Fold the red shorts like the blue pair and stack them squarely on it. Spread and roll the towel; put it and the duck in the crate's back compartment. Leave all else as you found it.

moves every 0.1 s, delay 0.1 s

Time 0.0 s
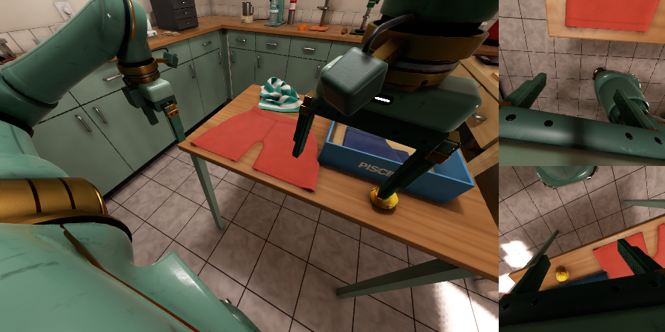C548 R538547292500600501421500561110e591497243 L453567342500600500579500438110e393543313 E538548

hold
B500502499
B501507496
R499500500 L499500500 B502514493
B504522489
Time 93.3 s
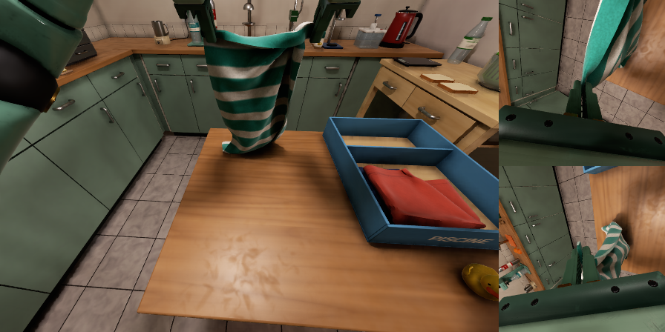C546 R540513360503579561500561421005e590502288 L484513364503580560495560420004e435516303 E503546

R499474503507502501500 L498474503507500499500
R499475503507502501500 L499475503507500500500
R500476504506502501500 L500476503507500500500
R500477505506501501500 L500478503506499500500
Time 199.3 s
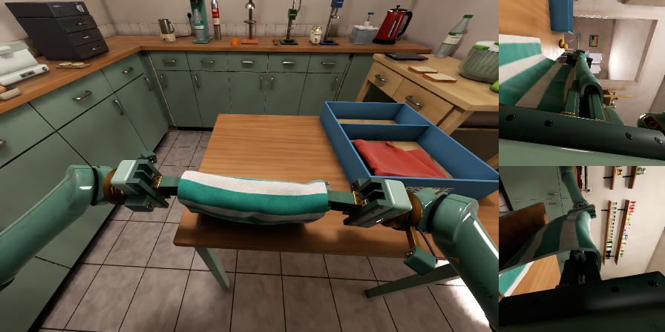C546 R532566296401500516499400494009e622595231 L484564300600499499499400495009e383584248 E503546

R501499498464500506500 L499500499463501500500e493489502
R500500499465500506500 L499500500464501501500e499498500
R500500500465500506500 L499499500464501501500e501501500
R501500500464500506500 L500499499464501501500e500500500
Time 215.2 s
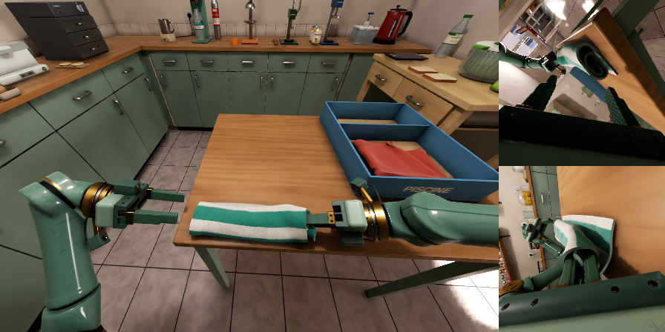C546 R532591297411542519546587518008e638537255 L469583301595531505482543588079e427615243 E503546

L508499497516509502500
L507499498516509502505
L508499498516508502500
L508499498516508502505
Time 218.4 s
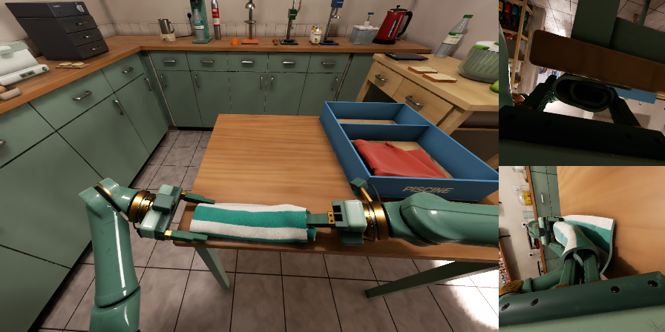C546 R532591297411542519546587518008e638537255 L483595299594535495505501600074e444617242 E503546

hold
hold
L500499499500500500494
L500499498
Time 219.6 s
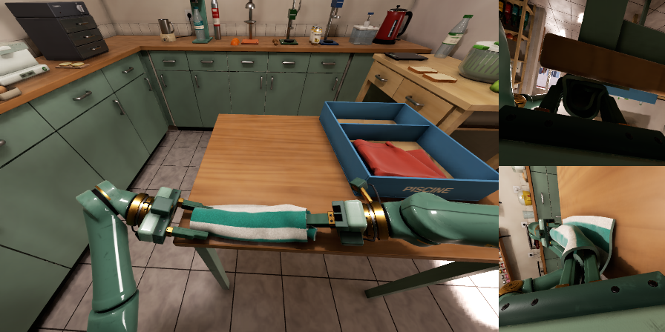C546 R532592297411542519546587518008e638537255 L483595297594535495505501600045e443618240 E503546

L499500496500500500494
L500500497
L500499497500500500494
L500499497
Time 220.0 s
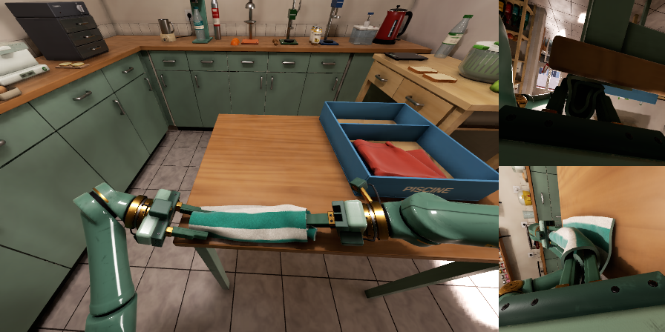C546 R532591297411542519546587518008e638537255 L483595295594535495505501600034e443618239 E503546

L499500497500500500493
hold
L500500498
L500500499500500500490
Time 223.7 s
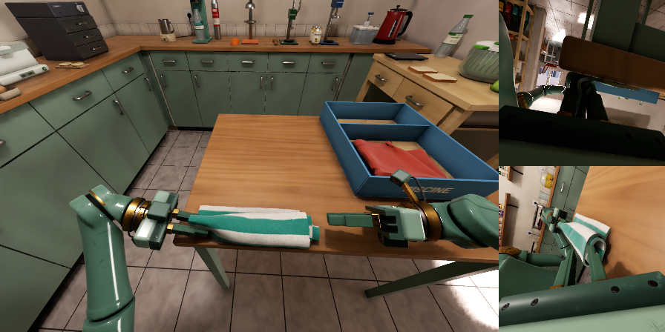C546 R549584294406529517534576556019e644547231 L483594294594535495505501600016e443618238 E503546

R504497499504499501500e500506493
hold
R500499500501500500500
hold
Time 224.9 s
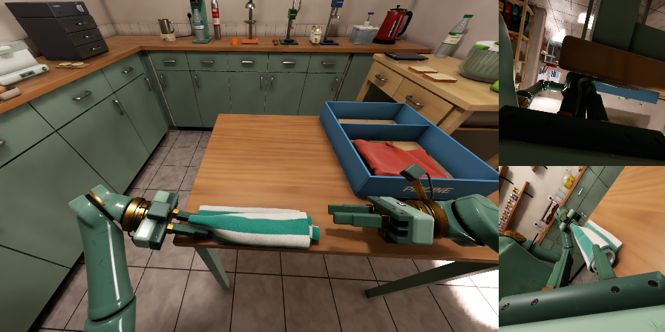C546 R547578294403517516523559577041e643557228 L483594294594535495505501600015e443618238 E503546

R497487499514498502506e496518494
R498488499514498501500e495518494
R498488499514498501506e494518496
R498487498514498501500e493520495
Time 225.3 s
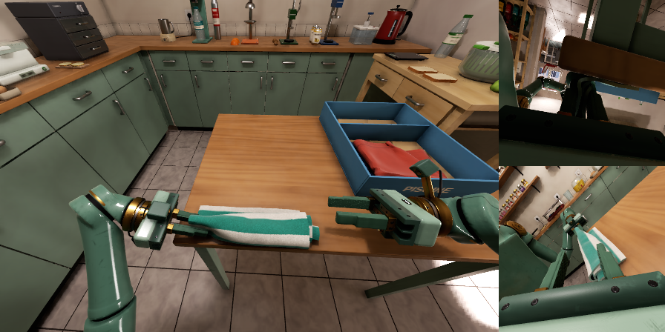C546 R546573295402512516519542589053e641565226 L483594294594535495505501600015e444618238 E503546

R498486498515499501506e492522495
R499486498515499501500e491523495
R499487499517499500500e489524497
R499492499530498497500e485529498
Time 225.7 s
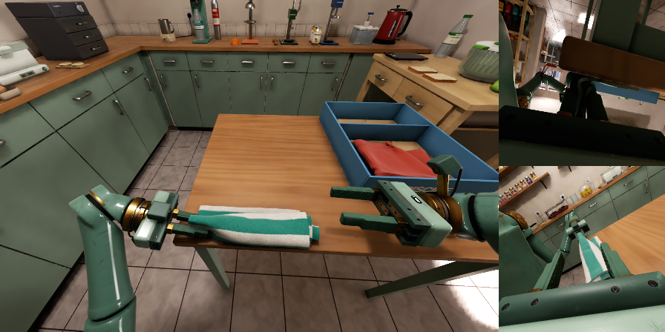C546 R546567294402507516518521596059e637574224 L483594294594535495505501600015e443618238 E503546

R500496499545497493500e480535499
R500500500552496491500
R500500500554496491500
R500499499554496492500
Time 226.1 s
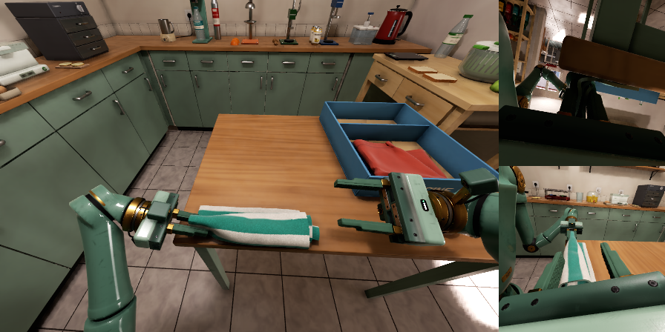C546 R546566294402507516511452587059e628588223 L483594294594535495505501600015e443618238 E503546

R500499499554496492500e472532504
R499500500554496491500
R499500500553497491500
R500500500553497491500
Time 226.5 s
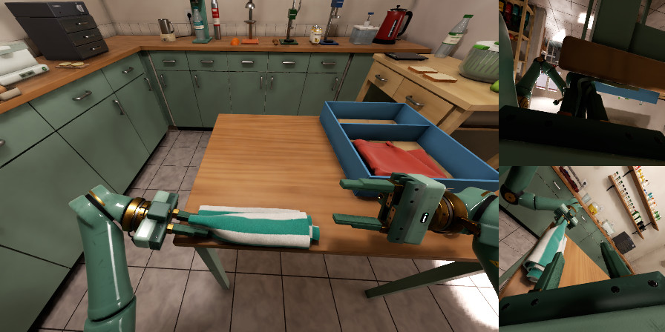C546 R546566294402507516498404527059e617600225 L483594294594535495505501600015e443618238 E503546

R500500499554496491500
R500500500554496491500e472518510
R500499500554496491500
R500499500554497491500e470516511
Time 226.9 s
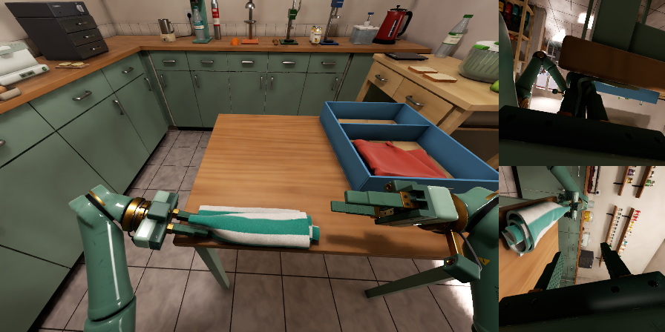C546 R546566294401507516486415449059e605608229 L483594294594535495505501600015e443618238 E503546

R499500500553497491500
R499500499553496491500e470512513
R500499499553496491500
R500500500554496491500e471508514
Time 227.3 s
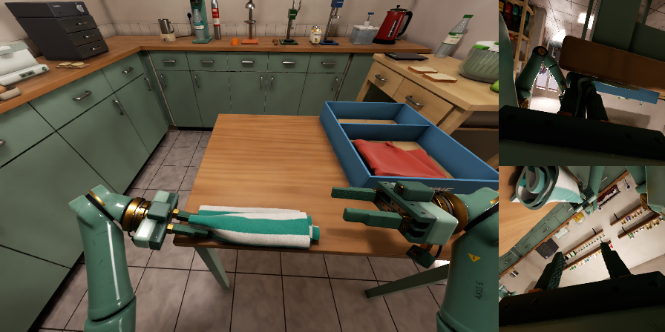C546 R546566294402506516483478404059e592613234 L483594294594535495505501600015e443618238 E503546

R499500500553496491500
R499500500553497491500e472505514
R500499500553497491500
R500499500554497491500e484501509
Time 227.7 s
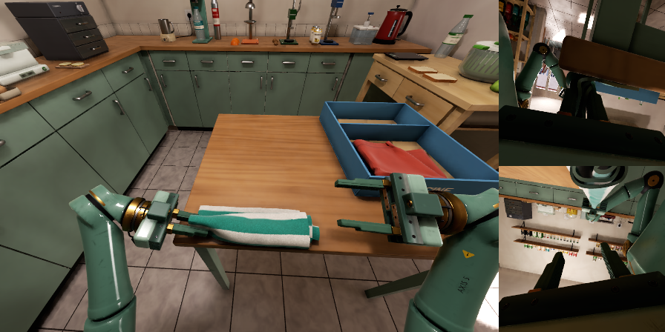C546 R546566294402506516490554417059e581616239 L483594294594535495505501600016e443618238 E503546

R500500500554496490500e494500504
R500500499554496491500e498500501
R500500499553496491500e499500500
R500500500553497491500e499500500
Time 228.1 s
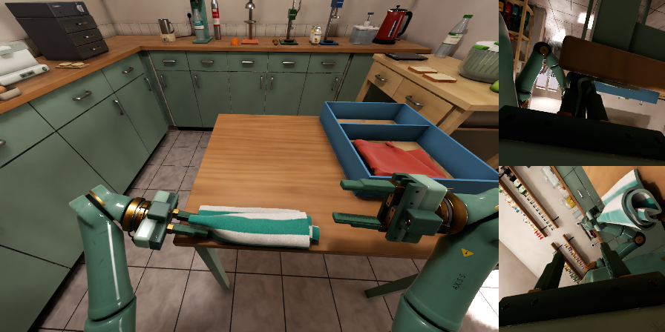C546 R546566294401507516504598480059e579616240 L483594294594535495505501600015e444618238 E503546

R500499500554497491500e500500500
R500499499554496491500e502500499
R500500499554496491500e502500499
R499500500554496491500e499500500
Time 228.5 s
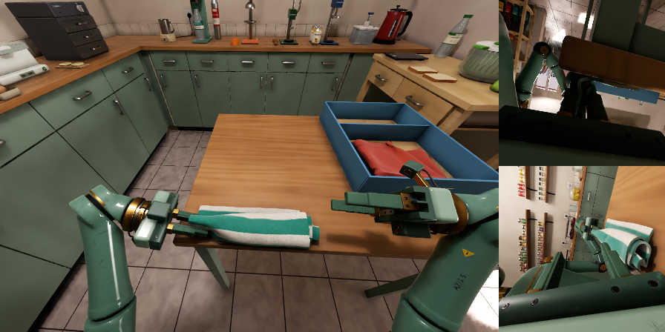C546 R546566294402507516515582556059e579616240 L483594294594535495505501600015e444618238 E503546

R499500500551496492505
R497503499535497492500
R494507499518498493504
R492509500509498494500
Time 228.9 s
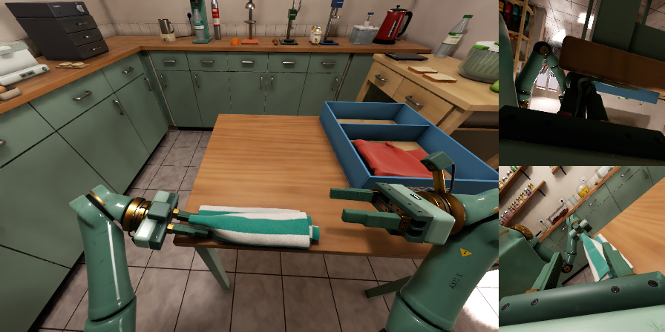C546 R544568294402510516518540590069e576616242 L483594294594535495505501600015e444618238 E503546

R492510500507498494505
R492510500506498494500
R492509499506498494504
R492509499507498494500e501501498
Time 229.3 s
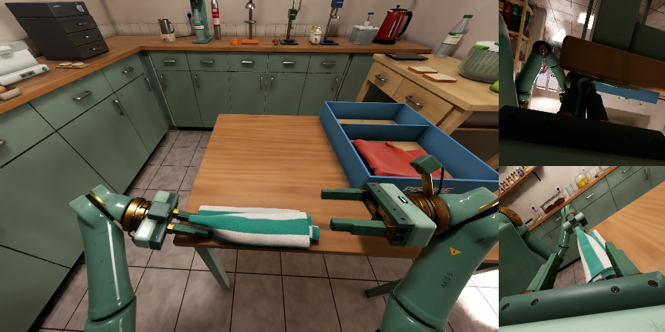C546 R541572294402517514518530594078e574616241 L483594294594535495505501600015e444618238 E503546

R492510499507498493505e504501497
R493510500507498493500e502500498
R493509500507497494504
R492509499507497494500
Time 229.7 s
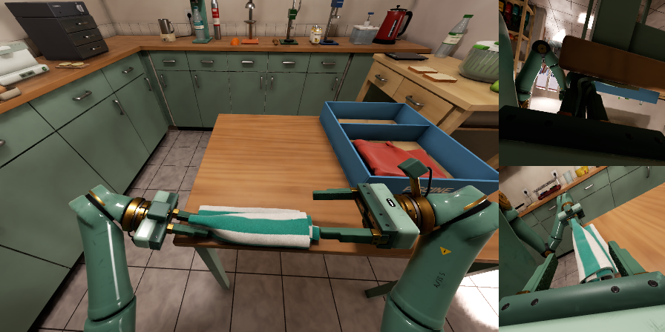C546 R538576294404525513517518597087e574616240 L483594294594535495505501600015e444618238 E503546

R492509499507497494505
R492509500507497494500
R493509500507497494504
R493510500507497494500
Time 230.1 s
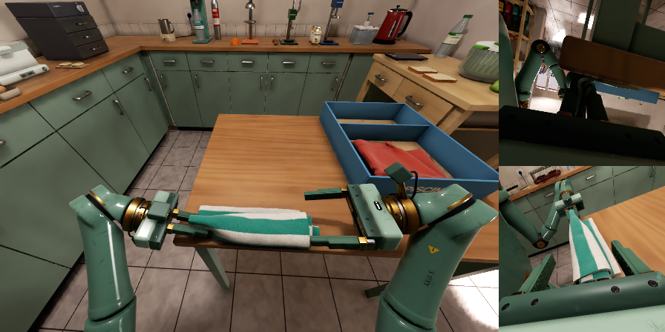C546 R534581294406532511514506599096e572616240 L483594294594535495505501600016e444618238 E503546

R493509499506497495500
R495505499504498497500
hold
hold
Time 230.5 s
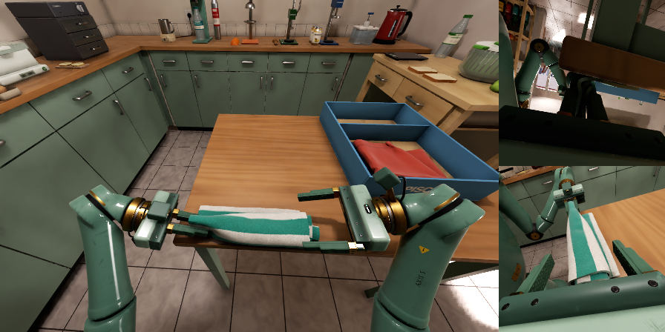C546 R532583293407535510511500599096e571617240 L483594294594535495505501600015e444618238 E503546

hold
R498504500500500499500
R495508500
R495510500500500499500
R496510500499500499500
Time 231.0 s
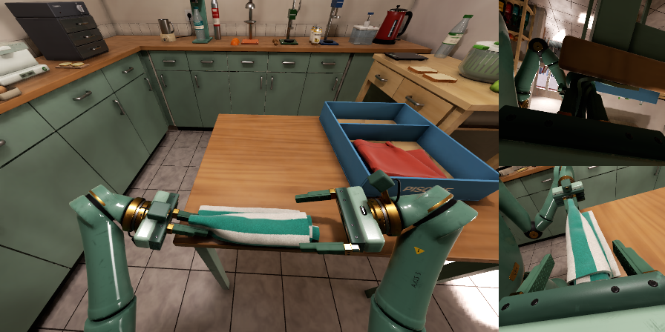C546 R531586294407536510511499599096e568617238 L483594294594535495505501600016e444618238 E503546

R497510500
R497510500500500499500
R497510500
R498509500
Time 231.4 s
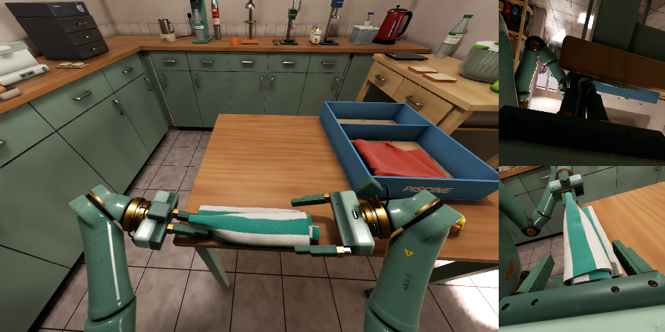C546 R530590294408538510511500599096e565618236 L483594294594535495505501600015e444618238 E503546

R498509500
R499509500
R499509500
R499508500
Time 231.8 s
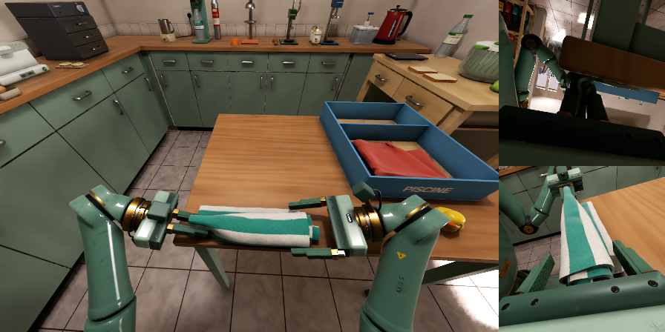C546 R529594294408538510511500599096e562618233 L483594294594535495505501600015e444618238 E503546

hold
R500501499
hold
hold
R500500500500500500493
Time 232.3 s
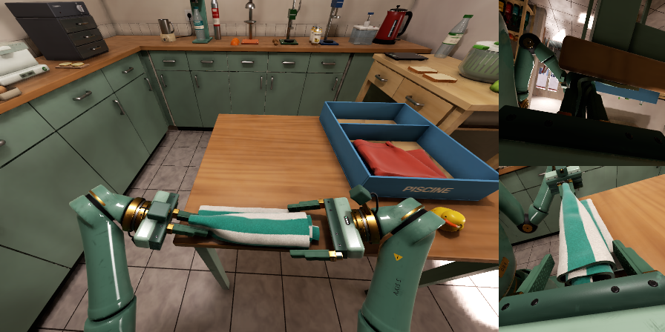C546 R529596294408538510511500599096e562618232 L483594294594535495505501600015e444618238 E503546

hold
hold
hold
R500499499500500500493
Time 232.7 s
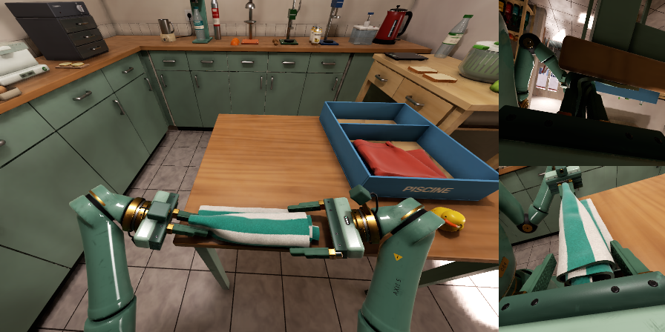C546 R529596294408538510511500599089e562618233 L483594294594535495505501600016e444618238 E503546

hold
hold
R500500500500500500494
hold
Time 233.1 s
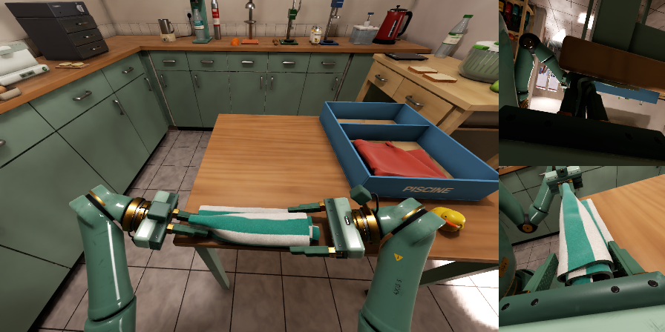C546 R529596294408538510511500599075e562618232 L483594294594535495505501600016e444618238 E503546

R500500500500500500494
R500499499
R500499498500500500494
R499500497
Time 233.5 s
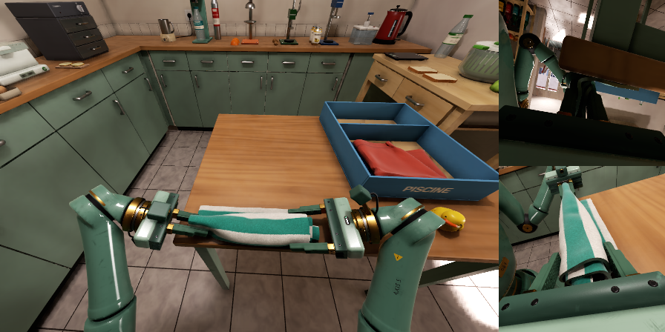C546 R529596293408538510511500599064e562618232 L483594294594535495505501600016e444618238 E503546

R499500497500500500494
hold
R500499498500500500494
R500500497
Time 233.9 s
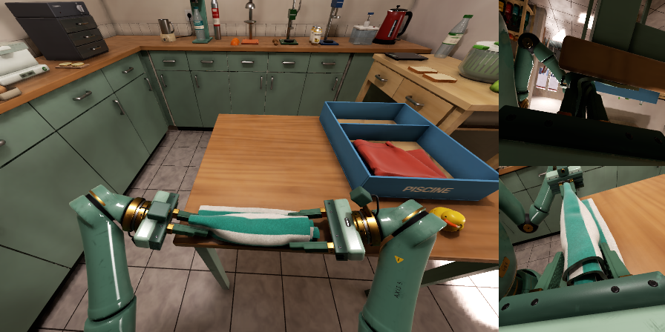C546 R529596293408538510511500599052e562618231 L483594294594535495505501600016e444618238 E503546

R500500496500500500494
R500500497
R500500497500500500493e496500498
R500500497
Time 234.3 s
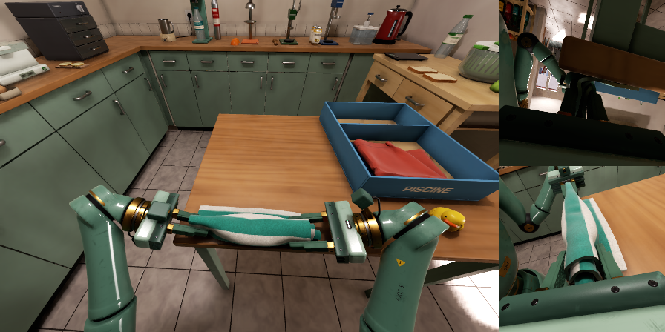C546 R529596291408537510511500599040e561618230 L483594294594535495505501600016e444618238 E503546

R500500497500500500494
R500500497
hold
hold
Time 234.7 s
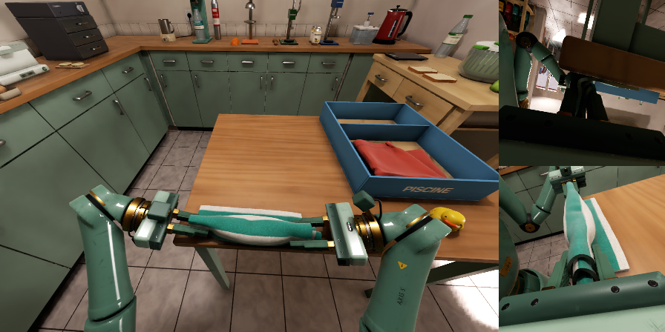C546 R529596290408537510511500599035e561618229 L483594294594535495505501600016e444618238 E503546

R500499499500500500493
hold
R500500498
R500500499500500500490
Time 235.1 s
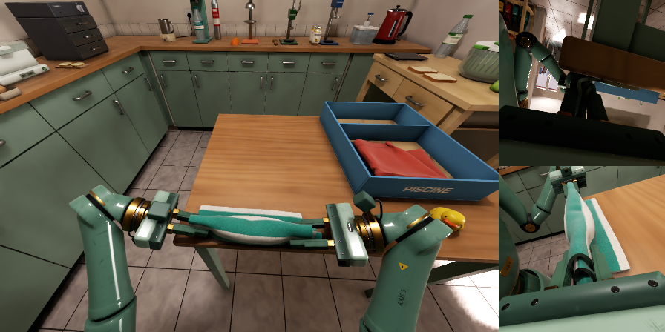C546 R529596290408537510511500599029e561618229 L483594294594535495505501600016e444618238 E503546

R500500499
R500500499500500500490
R500500499500500499490
R500500499500500499490
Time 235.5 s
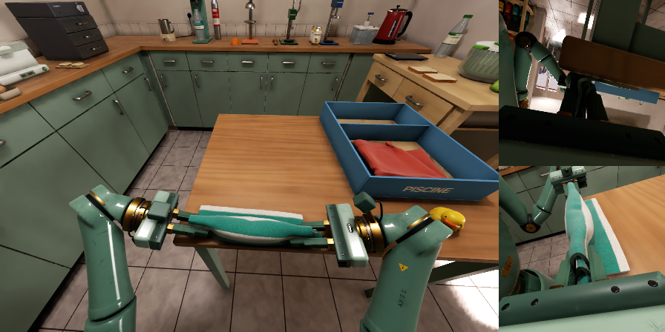C546 R529595290408537510511500599020e561618229 L483594294594535495505501600016e444618238 E503546

R500500499501500500490
R500500499501500500491
R500499500500500500491
R500500500500500499491
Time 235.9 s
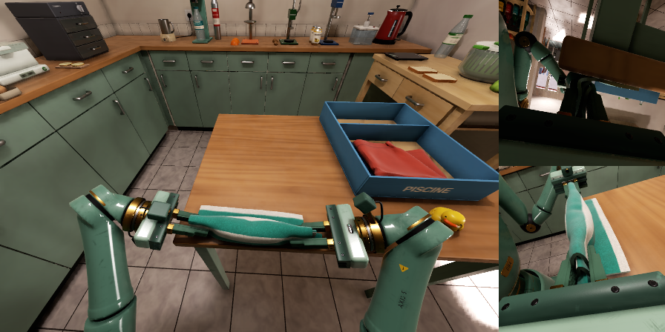C546 R529595290408537510511500599019e561618229 L483594294594535495505501600016e444618238 E503546

hold
hold
hold
R501494501498501502500 L500494500497499499500
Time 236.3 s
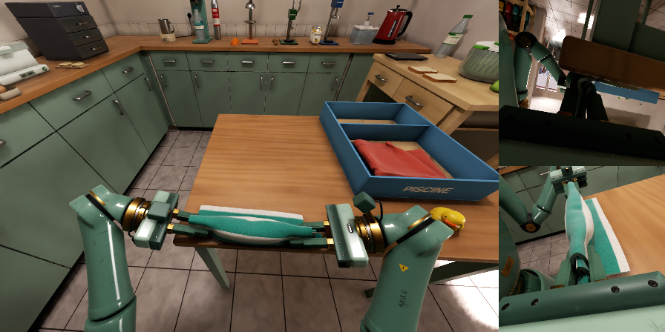C546 R529595290408538510511500599019e561618229 L483594294594535495505501600016e444618238 E503546

R501489501495502504500 L499489501495498498500
R501487502494503505500 L499487502494498497500
R500487502494504505500 L499486503493498497500
R501487502494504505500 L500486503492497497500
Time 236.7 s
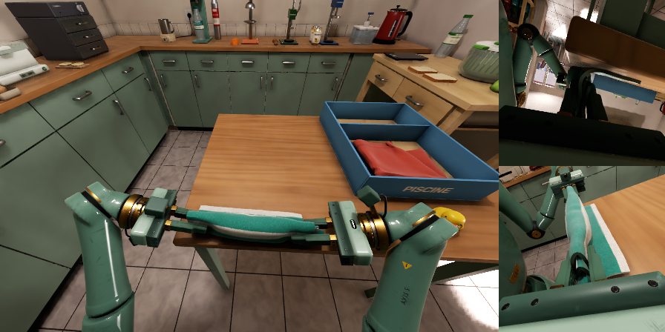C546 R529591290406533511515509599018e562618231 L483589295595531496502509600015e442618240 E503546

R501487502494504505500 L500487503492497496500
R501487502494503505500 L499487503493497496500
R501487503494503505500 L499487503493498497500
R501488503493503505500 L499488503492498497500
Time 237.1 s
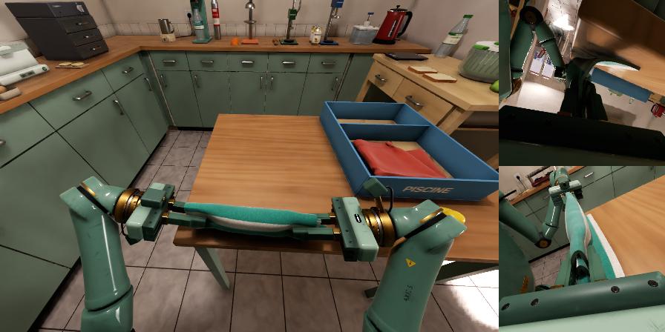C546 R529585292405527512518518597018e563618233 L483584296596527496499519598015e440617243 E503546

R502488503493504505500e498499506 L499488503491497496500
R502488504490504505500 L499488504488496496500
R501488504486504506500 L499488504485496497500e498499506
R501489504484504506500 L498488505483496497500
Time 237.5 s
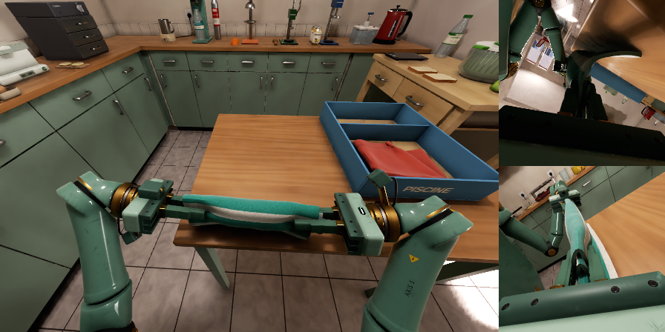C546 R529580293403523513521533592018e564617236 L483579298598522496496534594015e439616246 E503546

R502489504483505506500 L498488505483496497500
R502489504483505506500 L498489505483496497500
R503488504483504507500 L498489505482496496500
R503488505483504507500e504499506 L498489505482496496500
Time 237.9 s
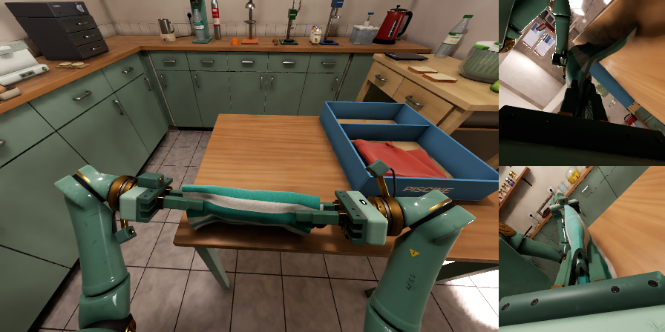C546 R529576295403518514522555580018e567617238 L483575300598517497493556582015e437616248 E503546

R503489506483504506500e503499506 L498489506482496496500
R502490506483503506500 L498489506482497497500
R503489505483503507500 L498489506482497497500
R503489506483503507500 L497489507482497496500e496498506
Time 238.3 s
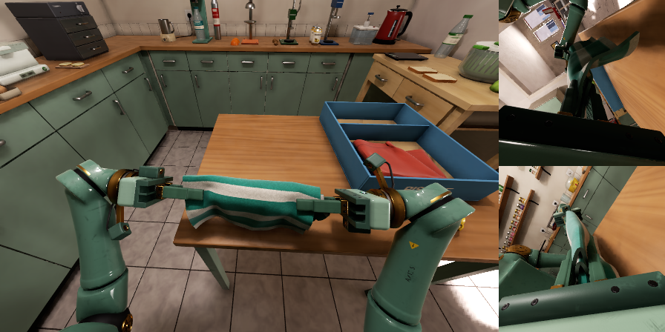C546 R529571298402513514519574564018e568616241 L483570302599512497493575566015e434615251 E503546

R503490506483503506500 L497490507482497496500e498498506
R503490506483503506500 L497490507482497497500
R504490506482503507500 L497490507481497497500
R503494504476503507500e509499501 L497494504475497498500
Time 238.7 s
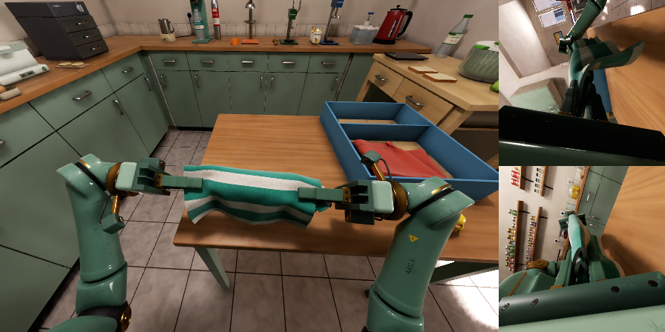C546 R529567300401508515514589544018e571616244 L483566305600507498494590544015e433613254 E503546

R503498502468503506500e513500497 L497497502468497499500
R503499500464503506500 L497499501464497500500
R503500499464503506500 L497499500463497500500
R504500499464504506500e518499494 L497500500463497500500e480496496
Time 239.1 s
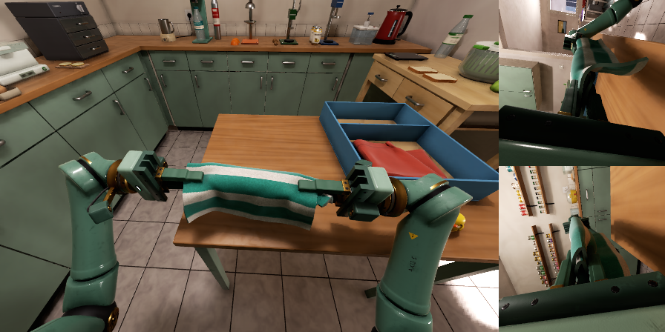C546 R529567301401507515507600498018e577615243 L483565305600506498494600497014e425612253 E503546

R503500499463503506500e516499495 L497500500464498500500
R503500500463503506500 L497500500464498501500
R503500500464503506500 L497500500463497501500
R503500499464503505500e518496495 L497500500463497501500e480492496
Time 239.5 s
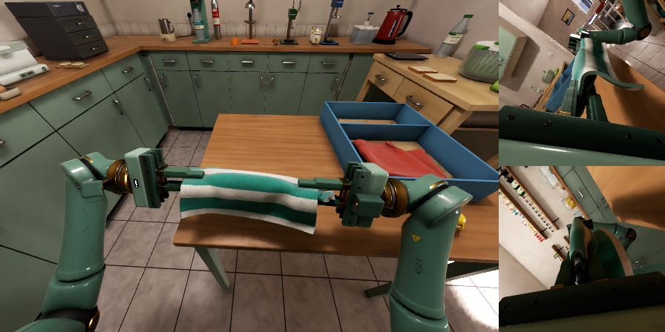C546 R529567301401507515498586448018e584614241 L483566305600506498494585448014e417610251 E503546

R503500499464503505500 L497499500463498500500
R503500500464503506500 L497499500463498500500
R503500500464503506500 L497500500464498501500
R503500500464503506500e518495497 L498500500464498501500
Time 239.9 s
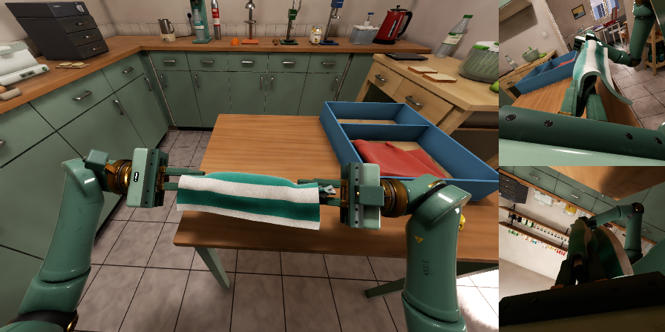C546 R529567301401507515490548413017e592612240 L483566305600506498495548412014e409606251 E503546

R502500499464503505500 L498499500463498501500
R502500500464503505500e517494497 L498499500463498501500e481488498
R502500499464503506500 L498499499464498501500
R502500499464502506500 L498500499464498501500
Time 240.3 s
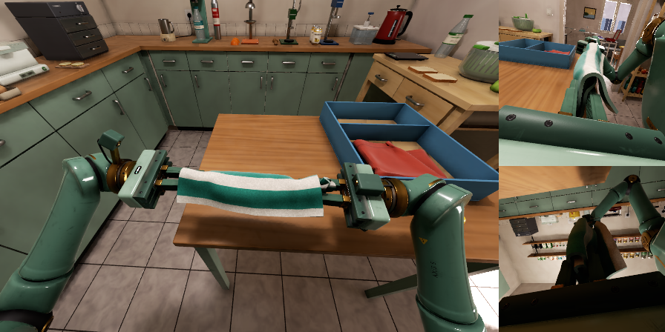C546 R529567301402507516484499401017e598610239 L483566305600506498498498400014e402601251 E503546

R502500499463502506500e519492498 L498500500463498501500
R502500500464502505500 L498500500463498501500
R502501500466503505500 L498500500465498501500
R502506503475502501500 L499505502475498503500
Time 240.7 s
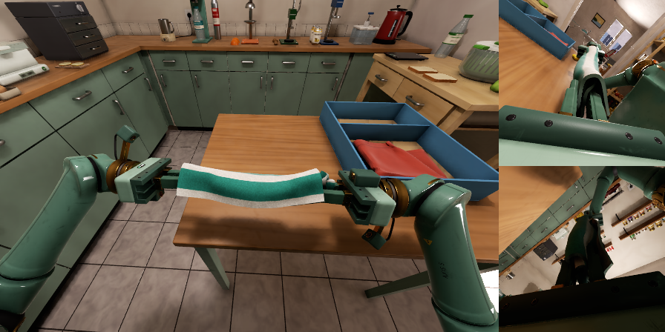C546 R529567301402507516483450415016e606606238 L483566305600506498502449414014e394595251 E503546

R502511505485502497500e508494502 L499511505486498505500
R502514507490502495500 L499514507492499507500
R502514507492502494500 L499514507493499507500
R502514506492502494500 L499513506493498507500
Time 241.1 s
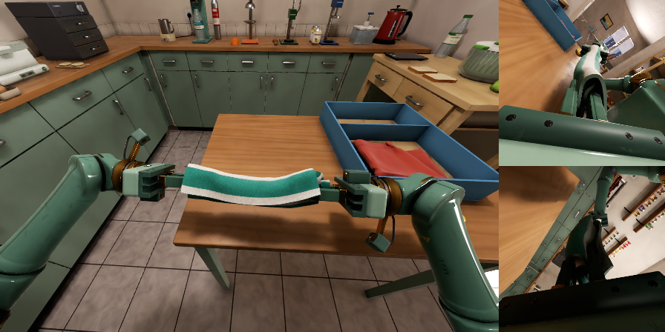C546 R530572304403515517478437425016e608604240 L483571308599514499508437423014e392592253 E503546

R502513506492502494500 L499513506493498508500
R502513504492502494500 L499513504493498508500
R502513504492502494500 L499513503493498507500
R502513503493502494500 L499513502494498507500
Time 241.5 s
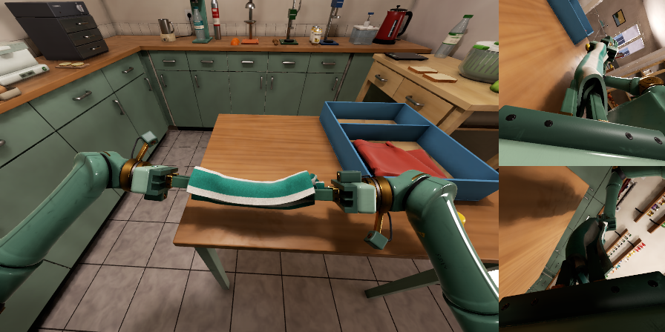C546 R530577306404524517471431433016e611602242 L483576310597523500516431430014e390589255 E503546

R502513502494502494500 L499512502495499507500
R501513501495501494500 L499512502496499506500
R501512501496501494500 L499512502496498506500
R502512502495502494500 L499512502496498507500
